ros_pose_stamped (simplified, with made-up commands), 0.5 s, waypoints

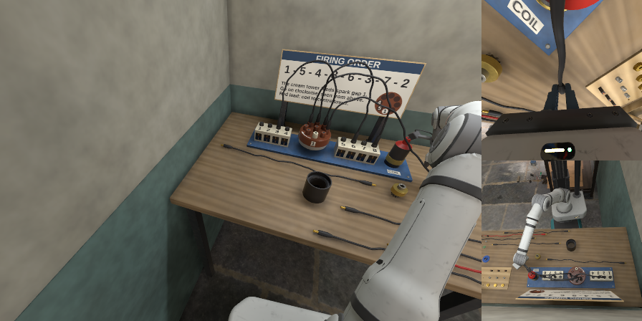R 620 -392 60, -15 -33 -93, 71 -70 13, 13. Base. Camera 5 167 599, 72 15 -68, 21 -98 0
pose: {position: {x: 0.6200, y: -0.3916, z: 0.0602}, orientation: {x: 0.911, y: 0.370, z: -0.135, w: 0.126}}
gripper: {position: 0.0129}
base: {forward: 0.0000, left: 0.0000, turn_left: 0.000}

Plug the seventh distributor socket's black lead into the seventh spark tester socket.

pose: {position: {x: 0.6656, y: -0.2800, z: 0.1016}, orientation: {x: 0.974, y: 0.193, z: 0.081, w: 0.083}}
gripper: {position: 0.0000}
base: {forward: -0.0001, left: 0.0000, turn_left: 0.000}
